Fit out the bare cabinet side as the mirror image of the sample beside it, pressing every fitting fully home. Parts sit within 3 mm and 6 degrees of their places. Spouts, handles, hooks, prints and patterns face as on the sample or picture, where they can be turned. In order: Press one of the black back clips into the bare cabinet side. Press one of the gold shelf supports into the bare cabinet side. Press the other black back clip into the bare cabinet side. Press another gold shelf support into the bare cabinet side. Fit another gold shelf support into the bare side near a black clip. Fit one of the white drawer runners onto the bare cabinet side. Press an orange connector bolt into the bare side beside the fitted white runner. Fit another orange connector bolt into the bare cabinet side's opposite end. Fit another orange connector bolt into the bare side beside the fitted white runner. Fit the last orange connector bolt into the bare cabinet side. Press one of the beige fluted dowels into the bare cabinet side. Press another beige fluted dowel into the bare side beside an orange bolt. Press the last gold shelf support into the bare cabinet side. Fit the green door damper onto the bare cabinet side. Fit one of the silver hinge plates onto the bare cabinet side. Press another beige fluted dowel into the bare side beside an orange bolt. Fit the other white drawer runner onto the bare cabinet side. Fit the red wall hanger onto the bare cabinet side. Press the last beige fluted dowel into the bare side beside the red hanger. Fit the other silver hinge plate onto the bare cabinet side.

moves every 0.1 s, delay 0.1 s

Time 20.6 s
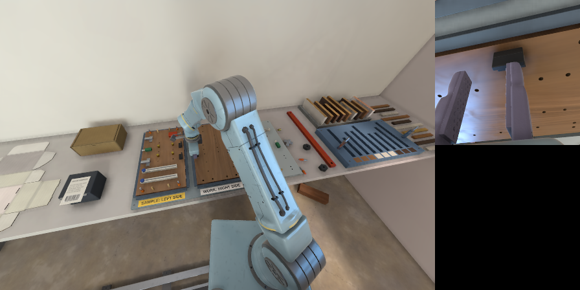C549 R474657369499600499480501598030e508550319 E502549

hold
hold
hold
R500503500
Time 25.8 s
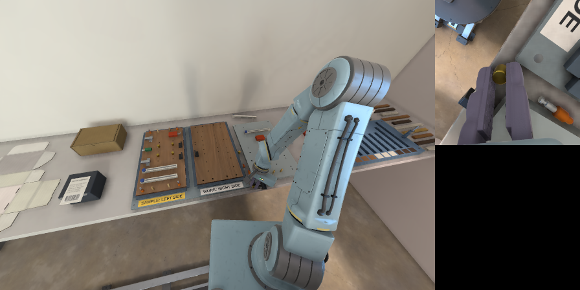C549 R543668327481594471417500556011e567541321 E502549

R500494501
R498487503500499500500
R493480509500496500500
R486477519500492500500
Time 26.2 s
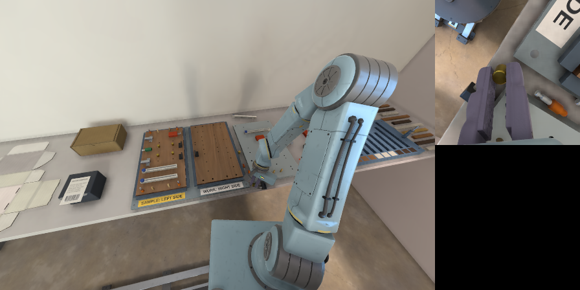C549 R542662329481594470416500553011e565538317 E502549

R476479532500490500500
R467483543501488500500
R463489548501487500500
R463493549500487500500
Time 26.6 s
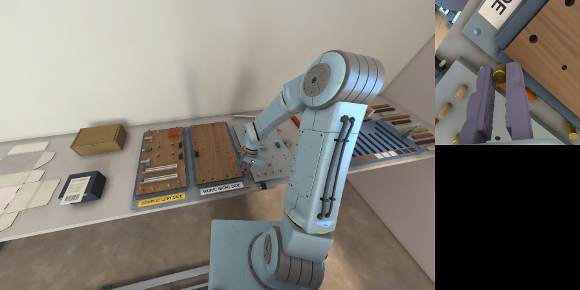C549 R529655346487594468407500538011e557539320 E502549

R463497549500488500500
R462500549500488500500e481527531
R463502549500488500500
R464505549500488501500
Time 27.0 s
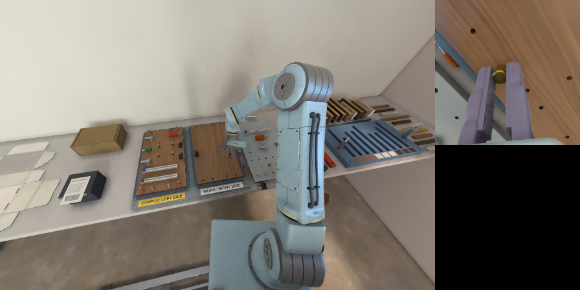C549 R513654367494594466402501520011e548551333 E502549

R467508543500489501500
R474509534500491500500
R485508520500495500500
R494506508
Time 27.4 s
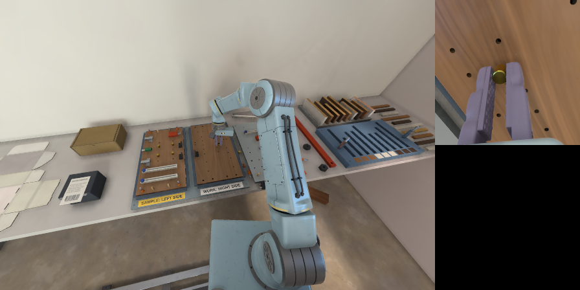C550 R502658382498593464400500507011e539563342 E502549

hold
hold
R500501500
hold
